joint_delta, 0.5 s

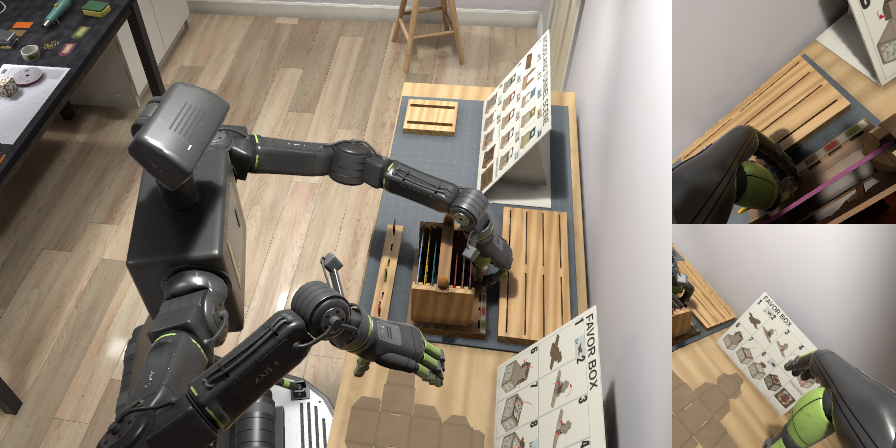R joints 16 114 13 122 104 -70 37, 374 -344 383, 0 0 -100, 100 0 0, 96, tips 15 -12 123, 21 106 124, 4 106 125, -13 107 122, -28 104 102. L joints 70 9 -68 53 54 -72 26, 622 51 62, -26 7 -96, -93 25 27, 1, tips 15 -38 125, 24 -53 125, 7 -54 126, -10 -41 61, -21 -40 55. Torso joints 464. Base. Camera 308 -893 1332, -1 67 -74, 100 -7 -7

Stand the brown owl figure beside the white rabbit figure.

Rt500500500 L500499500499500500500506t500502500i500496500m500496500r500500502l500501503 B500500500
